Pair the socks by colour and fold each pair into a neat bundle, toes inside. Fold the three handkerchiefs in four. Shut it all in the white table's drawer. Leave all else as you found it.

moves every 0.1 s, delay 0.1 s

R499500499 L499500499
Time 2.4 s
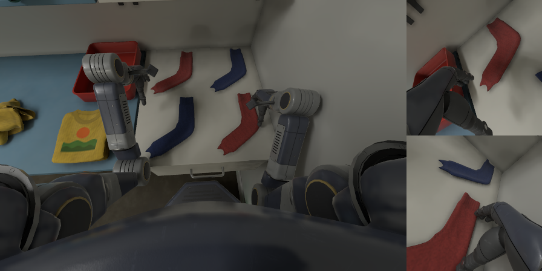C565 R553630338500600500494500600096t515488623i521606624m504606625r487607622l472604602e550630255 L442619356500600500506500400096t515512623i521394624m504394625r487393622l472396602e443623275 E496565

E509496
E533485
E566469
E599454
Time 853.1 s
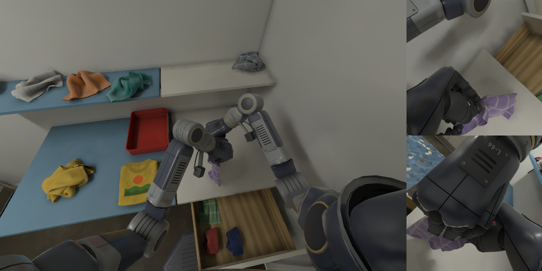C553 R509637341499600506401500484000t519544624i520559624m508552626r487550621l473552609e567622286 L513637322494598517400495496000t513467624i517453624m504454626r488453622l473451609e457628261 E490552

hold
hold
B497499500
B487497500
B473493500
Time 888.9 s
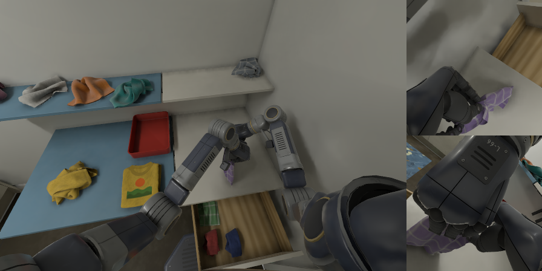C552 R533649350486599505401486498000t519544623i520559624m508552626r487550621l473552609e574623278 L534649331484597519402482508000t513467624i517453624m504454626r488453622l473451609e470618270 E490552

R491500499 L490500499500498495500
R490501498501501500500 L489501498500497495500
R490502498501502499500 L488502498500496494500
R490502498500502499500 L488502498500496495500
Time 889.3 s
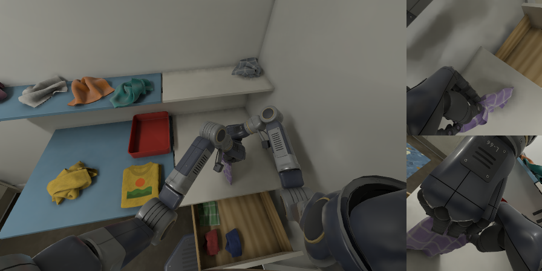C552 R530650350487599505401487499000t519544623i520559624m508552626r487550621l473552609e573623278 L531650331489598518401488505000t513467624i517453624m504454626r488453622l473451609e467621267 E490552

R490502498500501499500 L488502499500497496500
R489502499 L488502499500499497500
R489502499500500499500 L489503498500500498500
R489502499499500498500 L489503498500500498500
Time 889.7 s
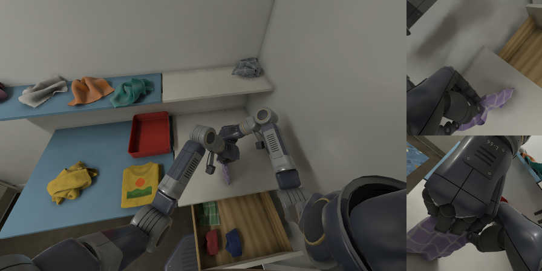C552 R525651350488599505401488501000t519544623i520559624m508552626r487550621l473552609e571624278 L526651331496598518400495501000t513467624i517453624m504454626r488453622l473451609e464624264 E490552

R489502499 L488502499
R489502499500500499500 L489502499500500499500
R489502498499500499500 L489503498500500499500
R489502498499500499500 L489503498500500499500
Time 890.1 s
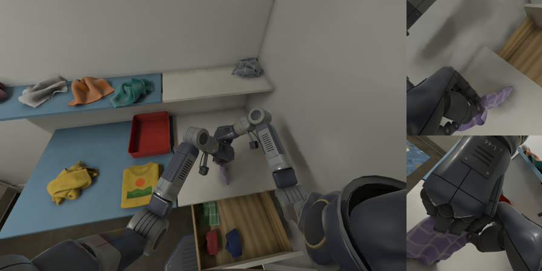C552 R521652350491599504400491501000t519544623i520559624m508552626r487550621l473552609e570624279 L522652331498598518400497501000t513467624i517453624m504454626r488453622l473451609e461625262 E490552

R489503499500500499500 L489503499500500499500
R489504499500500498500 L489504499500500499500
R490504499 L489504498500500498500
R490504498500500499500 L490504498
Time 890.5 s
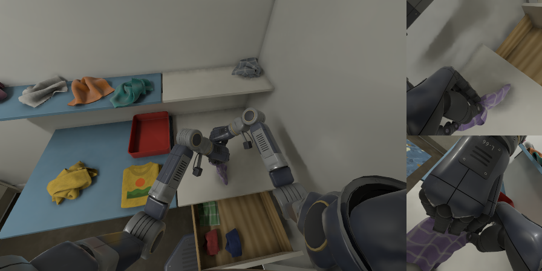C552 R517654350493600503400493501000t519544623i520559624m508552626r487550621l473552609e569623281 L517654331499598518400499501000t513467624i517453624m504454626r488453622l473451609e459626260 E490552

R490504498 L490504499500500499500
R490504499499500499500 L491504499
R491504499 L491504499500500499500
R493503499 L493503499
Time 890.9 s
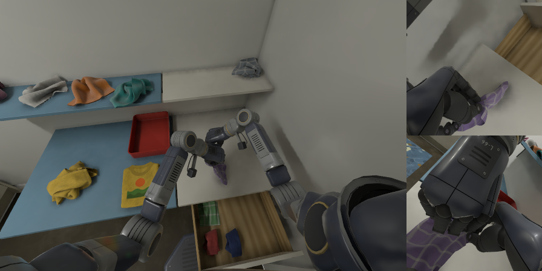C552 R513656350494600502400494501000t519544623i520559624m508552626r487550621l473552609e568623282 L514656331501598517400501501000t513467624i517453624m504454626r488453622l473451609e457627258 E490552

R495502498 L494503498
R497501498500500499500
hold
hold
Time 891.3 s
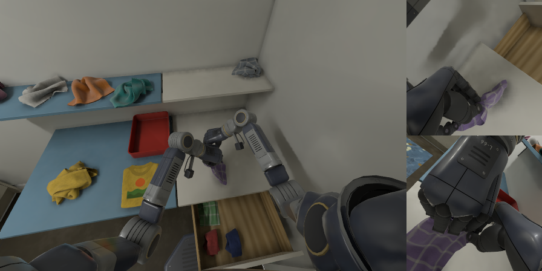C552 R511657350495600502400495501000t519544623i520559624m508552626r487550621l473552609e567623282 L512657331502598517400501501000t513467624i517453624m504454626r488453622l473451609e457628257 E490552

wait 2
R497501498 L497501499
R494503498 L494503499500500499500
R491504498 L491505498
R490505499 L489506498
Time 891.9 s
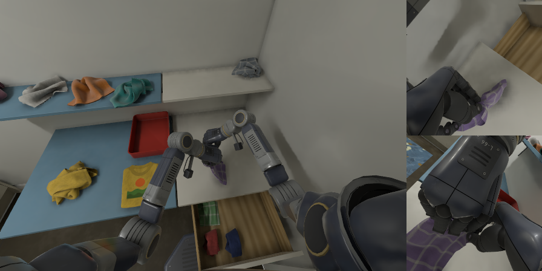C552 R510657350495600502400495501000t519544623i520559624m508552626r487550621l473552609e566623282 L511657331502598517400501501000t513467624i517453624m504454626r488453622l473451609e456628257 E490552

R488507499500500499500 L488507499
R488508498e499497506 L488508499500500499500
R488508498 L488508498
R488508498 L488508498
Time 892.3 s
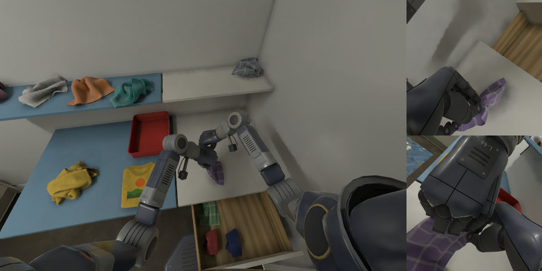C552 R505661350496600501400496501000t519544623i520559624m508552626r487550621l473552609e565623283 L506661331503598517400503501000t513467624i517453624m504454626r488453622l473451609e455629255 E490552

R488508499 L488508498
R489509499500500499500 L488509499500500499500
R488509499 L488509499
R489509498 L489509498
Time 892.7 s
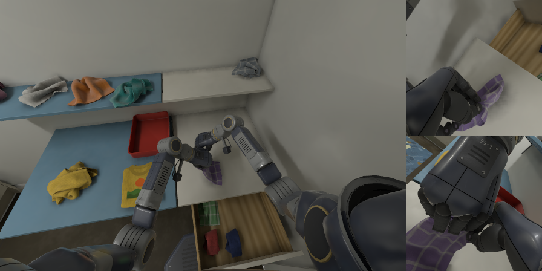C552 R501664350496600501400496501000t519544623i520559624m508552626r487550621l473552609e564623285 L502664331503598517400503501000t513467624i517453624m504454626r488453622l473451609e453630253 E490552

R489509498500500499500 L489510498
R489509498 L489510498500500499500
R490510499 L489510499
R490510499 L489510499
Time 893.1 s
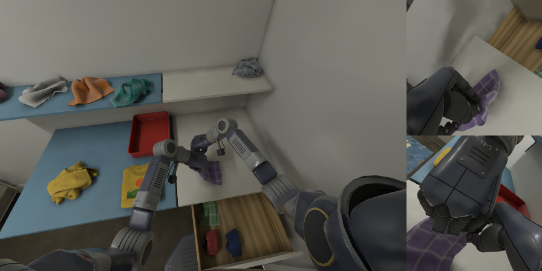C552 R496668350498600501400498500000t519544623i520559624m508552626r487550621l473552609e562622286 L497668331504598517400504501000t513467624i517453624m504454626r488453622l473451609e452630251 E490552

R490510499499500499500 L490511499
R490510499 L490511499
R490510499 L490511499500499499500
R490510498 L490511498
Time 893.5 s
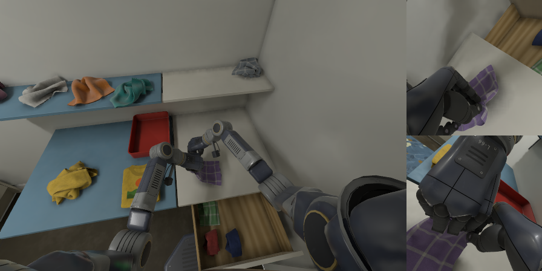C552 R492673350499600500400499500000t519544623i520559624m508552626r487550621l473552609e559622288 L493673331505598517400505501000t513467624i517453624m504454626r488453622l473451609e451630250 E490552

R491510498 L490511498
R491511499501501499500 L491511499
R491511499 L491511499500500499500
R491511499 L491511499
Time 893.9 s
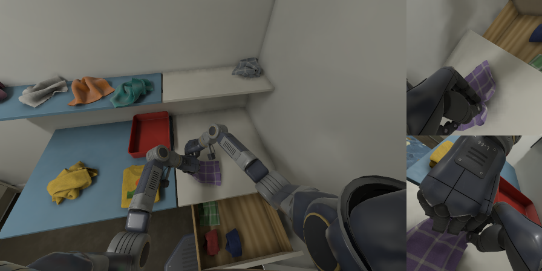C552 R488678350499600500400499501000t519544623i520559624m508552626r487550621l473552609e557621289 L489678331506598517400506500000t513467624i517453624m504454626r488453622l473451609e450631249 E490552

R492511499 L492512499
R493512499 L493512499
R494512499500500500500 L493511499
R494512498 L493511499
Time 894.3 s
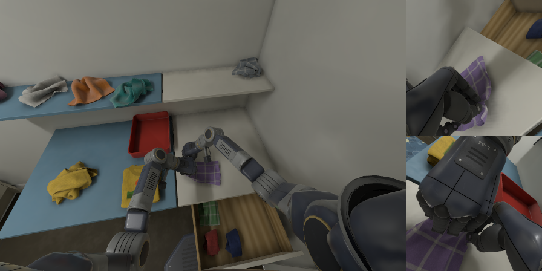C552 R484684350500600500400500501000t519544623i520559624m508552626r487550621l473552609e554621290 L485684331507598517400507501000t513467624i517453624m504454626r488453622l473451609e450631249 E490552

R494511498 L494511498
R495510498 L495511498
R496508498 L496509498
R498506499 L497506499
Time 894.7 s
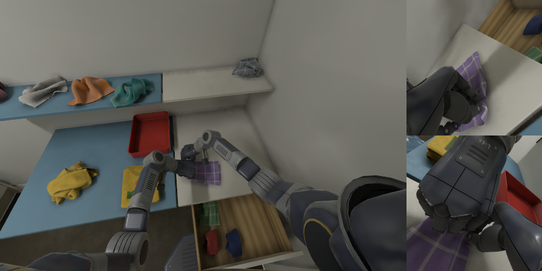C552 R482689350500600500400500501000t519544623i520559624m508552626r487550621l473552609e551620291 L483689331507598517400507500000t513467624i517453624m504454626r488453622l473451609e450631250 E490552

R499503499 L498503499
hold
hold
hold
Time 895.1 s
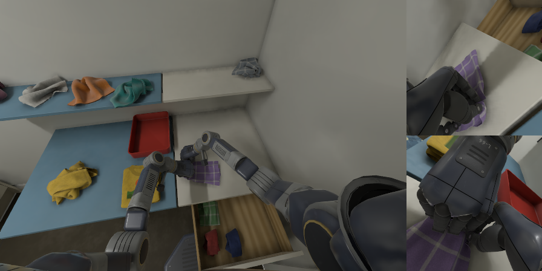C552 R481691350500600500400500501000t519544623i520559624m508552626r487550621l473552609e550620292 L482691331507598517400507500000t513467624i517453624m504454626r488453622l473451609e449631250 E490552

R499499498500500499500
Rt502532481i500483493m497487493r500502501l500502500
Rt499514492i500493497m497497497r500508501l499506500 L499501499
R500500499t497491500i500504500m497509499r500514501l499513500
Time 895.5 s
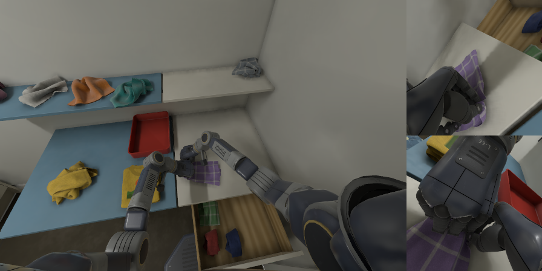C552 R481691350500600500400500501000t519545623i521559625m507552626r487551622l473553609e550620292 L482691331506598517400506501000t513467624i517453624m504454626r488453622l473451609e449631250 E490552

Rt496482501i500508501m498516500r500511499l500515500 L499501499
R500500498t496479502i500508501m498516500r500509499
R500500498t498486501m499509500r500506500l501506500 L499502498
Rt499496501i500501500m500502500
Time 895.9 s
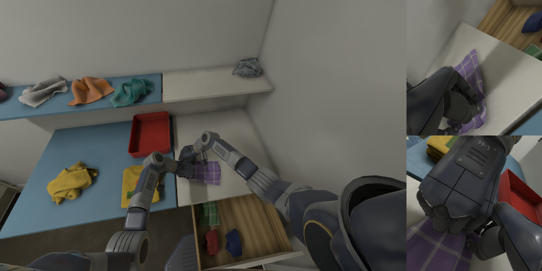C552 R481692350500600500400500501024t515528624i521566625m504567625r487564621l472568609e550620292 L482692331506598517400506501000t513467624i517453624m504454626r488453622l473451609e449631250 E490552

hold
Rm500499500
Rm500499500
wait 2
R499495498
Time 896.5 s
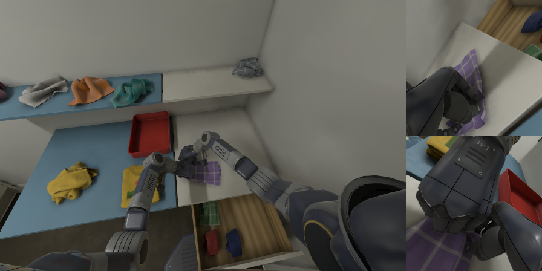C552 R481692350500600500400500501026t515526625i521567625m504567625r487567622l473569609e550620292 L482692331506598517400506501000t513467624i517453624m504454625r488453622l473451609e449631250 E490552

R499490499
R500487499
R500485500
R499485501499501500500
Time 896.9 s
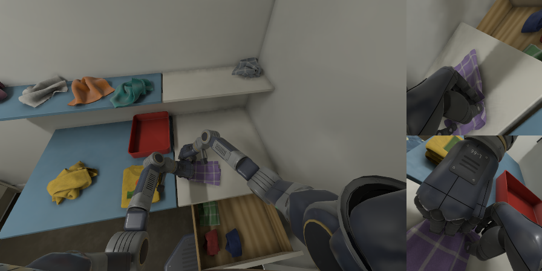C552 R481688350500600500400500501026t515526625i521567625m504567625r487567622l473569609e551620292 L482692331506598517400506501000t513467624i517453624m504454625r488453622l473451609e449631250 E490552

R500486502499503500500
R502487504499506500500
R503488507498508500500e504495507
R505489511498508500500
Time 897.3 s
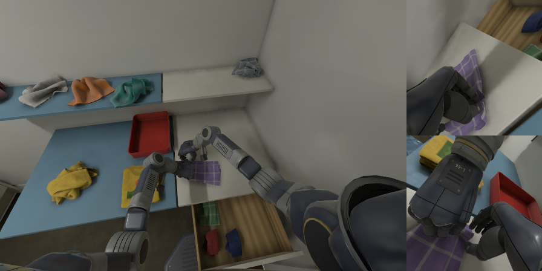C552 R482683351500600499400500504026t515526625i521567625m504567625r487567622l473569609e552620292 L482692331506598517400506501000t513467624i517453624m504454625r488453622l473451609e449631250 E490552

R507491513498508501500
R508493514497508501500
R509494515498507500500
R508495512499506500500
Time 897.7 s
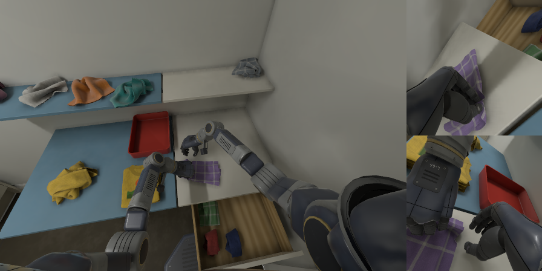C552 R484679357499600495401500517026t515526625i521567625m504567625r487567622l473569609e554618294 L482692331506598517400506501000t513467624i517453624m504454625r488453622l473451609e449631250 E490552

R506497509499504500500
R503498505
R500499500500501500500
hold
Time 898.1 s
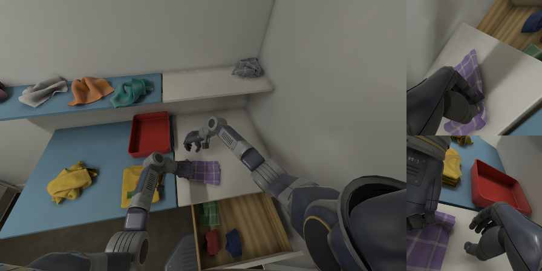C552 R488677363498600493403500524026t514526625i521567625m504567625r487567622l473569609e554616297 L482692331506598517400506501000t513467624i517453624m504454625r488453622l473451609e449631250 E490552

hold
R500500498
hold
R500500498
R500500498
R500500498
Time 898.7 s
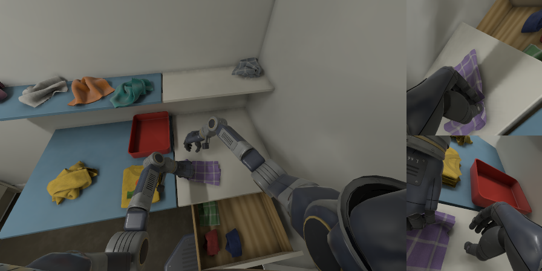C552 R488677362498600493403500525026t514526625i521567625m504567625r487567622l473569609e554617296 L482692331506598517400506501000t513467624i517453624m504454625r488453622l473451609e449631250 E490552

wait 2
Rt500495499i500508500m500508500r500504500l500509500
Ri500515501m500512501l503508500
Ri500517501m500517503l503516498
Rt500498500i500518500m501518502l502515497
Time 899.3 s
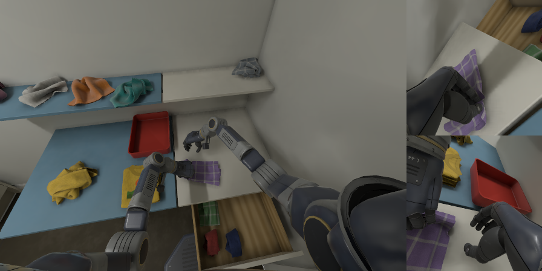C552 R488677362498600493403500525039t514522624i521577626m504576626r487571622l474577609e554617296 L482692331506598517400506501000t513467624i517453624m504454625r488453622l473451609e449631250 E490552

Ri501518499m501518501l500514497
Ri502517497m500518499l500509498
Ri502517496m500518498l500506499
Ri502517495m500518497l500505499
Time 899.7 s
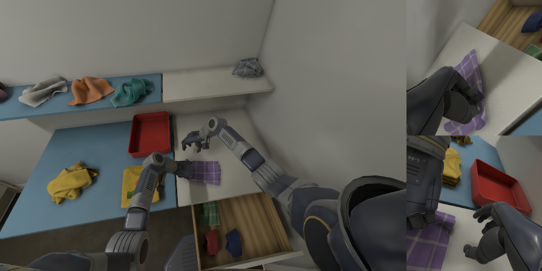C552 R488677362498600493403500525063t514521624i522599624m504599627r488571622l474593606e554617296 L482692331506598517400506501000t513467624i517453624m504454625r488453622l473451609e449631250 E490552

Ri501517494m500518496l499505499
Ri501516492m500518494l499505498
Ri501515491m500517493l499506497
Ri501514491m500516492l499506497
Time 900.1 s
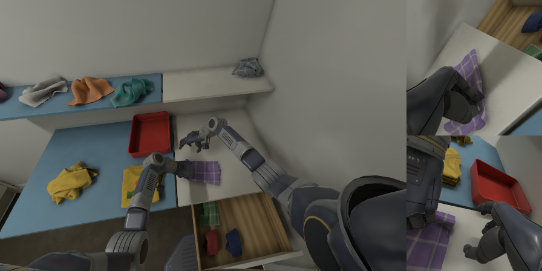C552 R488677362498600493403500525083t514521624i524618618m504619623r488571622l473599605e554617296 L482692331506598517400506501000t513467624i517453624m504454625r488453622l473451609e449631250 E490552

Ri501512491m500512494l500504498
Rm500509495l500502499
Rm500506497
Rm500505497
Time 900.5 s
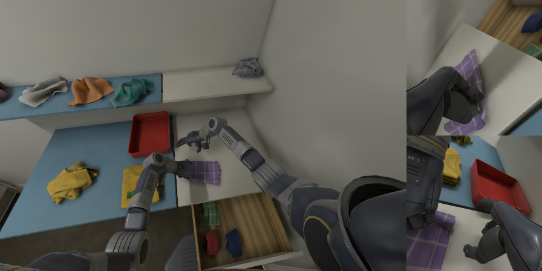C552 R488677362498600493403500525096t514521624i525634607m504636615r488571622l472604602e554617296 L482692331506598517400506501000t513467624i517453624m504454625r488453622l473451609e449631250 E490552

Rm500504498
hold
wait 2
R503499498500503499500
R507499498500506500500
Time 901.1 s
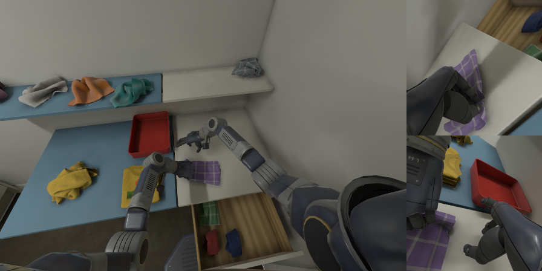C552 R488677362498600493403500526096t514521624i525635606m504642612r488571622l472605602e554617296 L482692331506598517400506501000t513467624i517453624m504454625r488453622l473451609e449631250 E490552

R511499497500509501500
R514499496500512500500
R516500495499513500500
R516501494499514500500
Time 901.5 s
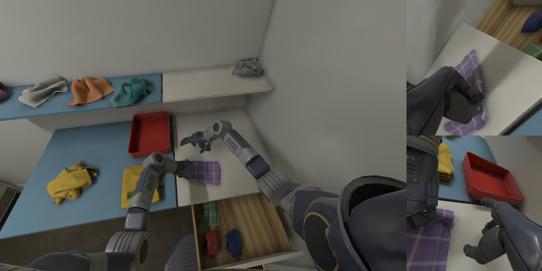C552 R492677362497600493408500538096t514521624i525635606m504642612r488571622l472605602e558620291 L482692331506598517400506501000t513467624i517453624m504454625r488453622l473451609e449631250 E490552

R516501494499515500500
R515501493499514500500
R514501492500514500500
R514501491500515500500
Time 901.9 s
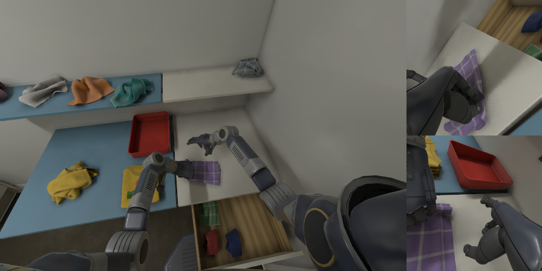C552 R500677360495600493418500558096t514521624i525635606m504642612r488571622l472605602e560625281 L482692331506598517400506501000t513467624i517453624m504454625r488453622l473451609e449631250 E490552

R513501491499515500500
R512501490499514500500
R511501489500514500500
R510501488500514500500
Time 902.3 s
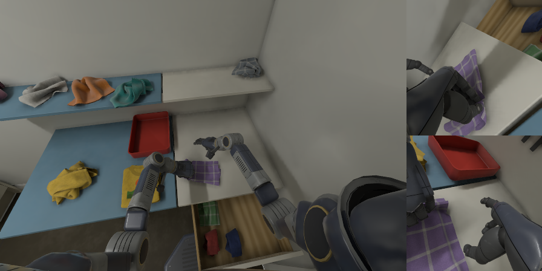C552 R506678356492599493433500575096t514521624i525635606m504642612r488571622l472605602e560629270 L482692331506598517400506501000t513467624i517453624m504454625r488453622l473451609e449631250 E490552

R509501486499514500500
R510502484499515499500
R511503483500515499500
R510502482500514500500
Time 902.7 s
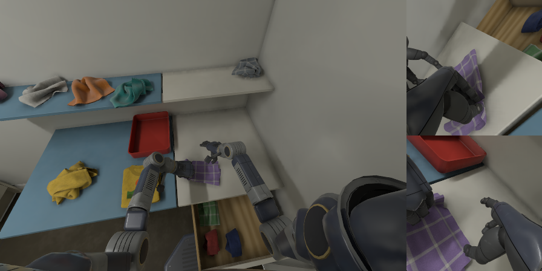C552 R511679350491599495455501589096t514521624i525635606m504642612r488571622l472605602e556632258 L482692331506598517400506501000t513467624i517453624m504454625r488453622l473451609e449631250 E490552

R509502481500514500500
R509503482499515499500
R508504482499515499500
R506504483500514499500
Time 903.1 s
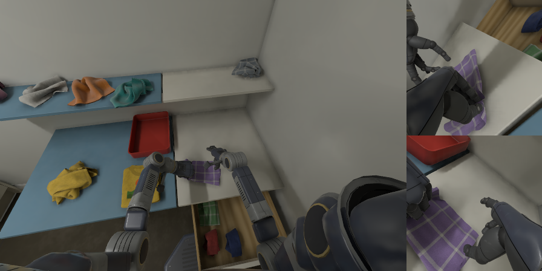C552 R516680342490599496476501597096t514521624i525635606m504642612r488571622l472605602e551633245 L482692331506598517400506501000t513467624i517453624m504454625r488453622l473451609e449631250 E490552

R504505485500514500500
R503506487500514500500
R502509490500511499500
R500511492499507499500
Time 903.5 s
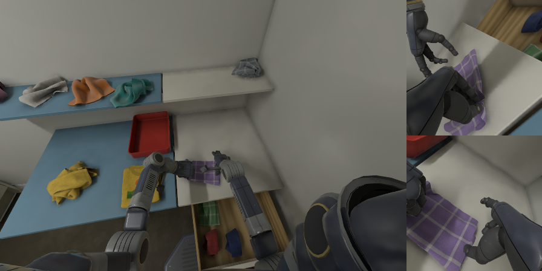C552 R518682337489599498495501600096t514521624i525635606m504642612r488571622l472605602e548632236 L482692331506598517400506501000t513467624i517453624m504454625r488453622l473451609e449631250 E490552

R500512494499504500500
R500510495500503500500
R500506497
hold
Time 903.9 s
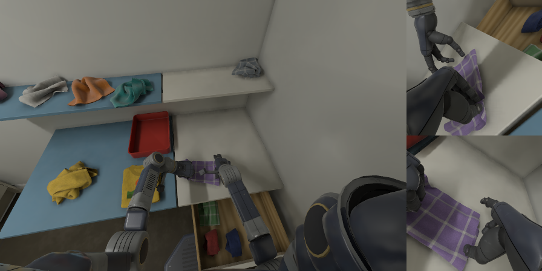C552 R518687334490599498504502600096t514521624i525635606m504642612r488571622l472605602e547631233 L482692331506598517400506501000t513467624i517453624m504454625r488453622l473451609e449631250 E490552

hold
R499499499
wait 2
R499502499
R499504499
